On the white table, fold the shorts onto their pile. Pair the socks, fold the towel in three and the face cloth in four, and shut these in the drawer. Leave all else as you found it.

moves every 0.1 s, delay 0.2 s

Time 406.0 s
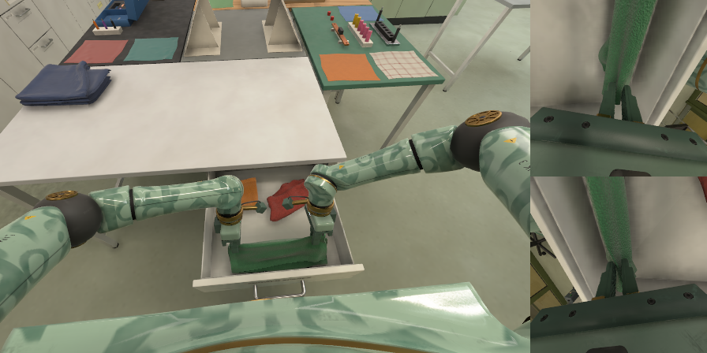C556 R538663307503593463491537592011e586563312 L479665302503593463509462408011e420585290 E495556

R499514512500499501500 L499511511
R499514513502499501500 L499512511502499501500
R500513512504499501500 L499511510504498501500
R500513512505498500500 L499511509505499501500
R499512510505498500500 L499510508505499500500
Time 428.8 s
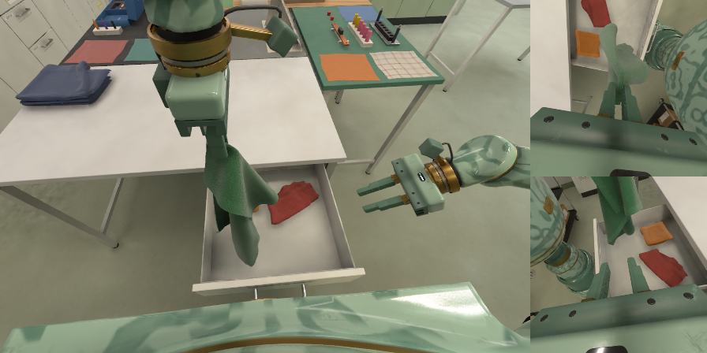C556 R554605310418558494492500600030e637541262 L485560307500600500508500400011e413509300 E495556

hold
hold
hold
hold
hold
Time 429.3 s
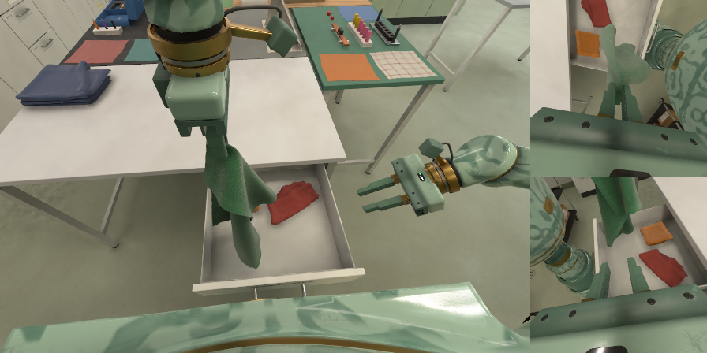C556 R554605310418558494492500600030e637541262 L485560307500600500508500400011e413509300 E495556

hold
hold
hold
hold
hold
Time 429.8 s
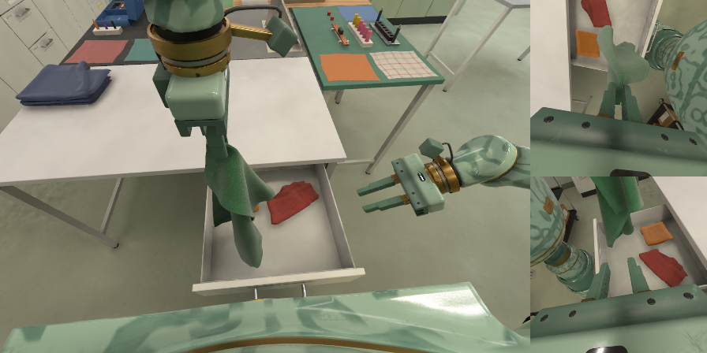C556 R554605310418558494492500600030e637541262 L485560307500600500508500400011e413509300 E495556

hold
hold
hold
hold
hold
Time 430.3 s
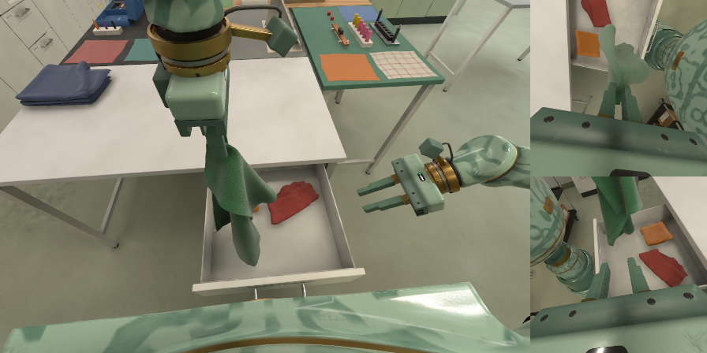C556 R554605310418558494492500600030e637541262 L485560307500600500508500400011e413509300 E495556

hold
hold
hold
hold
hold
